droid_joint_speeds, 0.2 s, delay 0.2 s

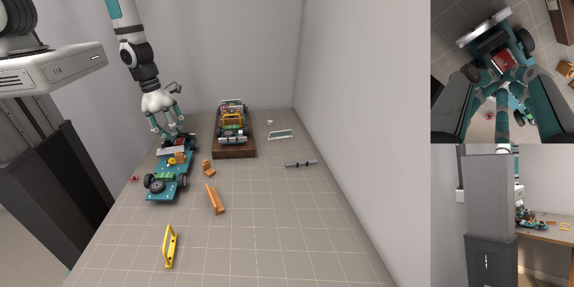R joints -7 35 143 37 -10 59, 385 15 88, 17 -8 -98, 1 -100 8, 18, tips 0 -17 146, 16 -6 146, 10 14 147, -10 14 147, -16 -5 147. Torso joints 806. Base. Camera 571 -560 406, -6 84 -55, 99 0 -11

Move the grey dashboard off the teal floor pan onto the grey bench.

[-0.45, 0.10, -0.07, 1.58, -0.41, -0.36, 0.89, 0.000, 0.000, 0.000, 0.000, 0.000, 0.000, 0.000, 0.000, 0.000, 0.000, 0.000, 0.000, 0.000, 0.000, 0.000, 0.000, 0.000, 0.000, 0.00]
